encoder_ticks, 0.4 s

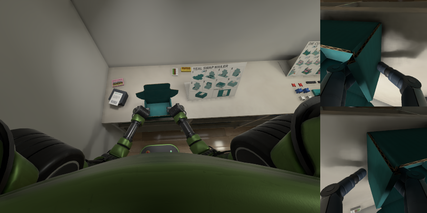R joints -20 -10 86 -33 -63 -55, 459 -116 33, 40 32 -86, -16 95 28, 27, tips 0 -23 145, 12 21 146, -12 21 146. L joints -25 -9 86 -33 -68 -50, 456 94 37, 41 -30 -86, 12 95 -28, 10, tips 0 14 144, 12 -14 145, -12 -12 144. Torso joints 797. Base. Camera 89 -3 978, 39 -2 -92, -6 -100 0
1821,1933,3030,1676,1330,1426,27,0,-23,145,12,21,146,-12,21,146,1769,1945,3029,1671,1277,1485,10,0,14,144,12,-14,145,-12,-12,144,797,0,0,2048

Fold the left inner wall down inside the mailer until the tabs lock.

1818,1920,3141,1697,1212,1368,27,0,-23,145,12,22,146,-12,22,147,1768,1945,3021,1671,1281,1485,0,0,9,143,12,-6,142,-12,-5,141,797,0,0,2048
